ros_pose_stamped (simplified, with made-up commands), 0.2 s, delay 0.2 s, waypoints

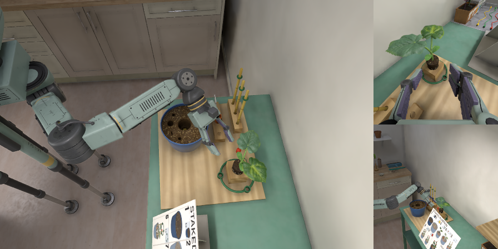R 807 -350 172, 34 -69 -64, -91 -42 -3, 61. Base. Camera 637 -648 881, 9 49 -87, 97 -25 -4
pose: {position: {x: 0.8068, y: -0.3502, z: 0.1715}, orientation: {x: 0.759, y: -0.492, z: 0.366, w: 0.220}}
gripper: {position: 0.0609}
base: {forward: 0.0000, left: 0.0000, turn_left: 0.000}

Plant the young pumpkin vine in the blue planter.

pose: {position: {x: 0.8129, y: -0.3568, z: 0.1681}, orientation: {x: 0.797, y: -0.365, z: 0.418, w: 0.240}}
base: {forward: 0.0005, left: 0.0001, turn_left: 0.000}
